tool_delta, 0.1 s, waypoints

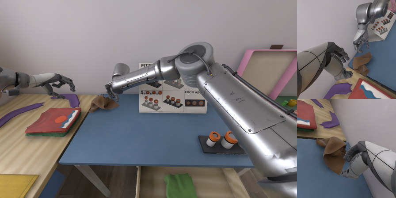R -220 437 562, 0 100 0, -72 0 70, 37, tips 14 24 134, 26 77 135, 6 77 135, -11 44 71. L -417 324 461, 20 94 28, -54 34 -77, 40, tips 14 -23 134, 25 -79 135, 7 -79 135, -11 -43 72. Base. Head 0 38. Camera 1256, 0 62 79, 100 0 0

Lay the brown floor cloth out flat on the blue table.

R501510529499500500501t500500500i500500500m500499499r500500500 L500500499500500500499t500499499i500500500m500500500r500500500 B501500500 E497502
